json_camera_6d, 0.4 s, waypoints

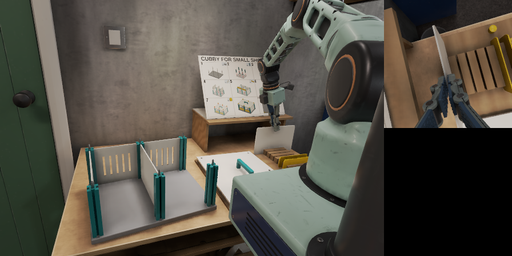R 375 -7 1025, 25 88 41, 31 33 -89, 3. Base. Camera 453, 4 -94 -33
{"arm": {"position": [0.375, -0.007, 1.025], "rotation": [0.917, -0.351, 0.189, 0.310, 0.329, -0.892], "gripper": 0.003}, "base": [0.000, 0.000, 0.000]}

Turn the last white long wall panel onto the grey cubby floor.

{"arm": {"position": [0.375, -0.025, 1.019], "rotation": [0.917, -0.351, 0.189, 0.310, 0.330, -0.892], "gripper": 0.000}, "base": [0.000, 0.000, 0.000]}
